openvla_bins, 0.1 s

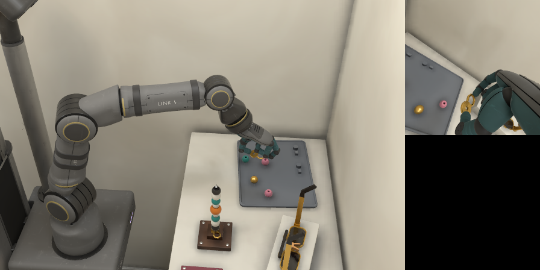R 134 52 1261, -3 69 72, 96 23 -18, 20, tips 14 16 91, 14 60 92, 5 38 53. Base. Camera 1824, 0 -76 -65

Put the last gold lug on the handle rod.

117 132 112 121 136 137 16 128 128 128 128 128 128 128 128 128 128 128 128
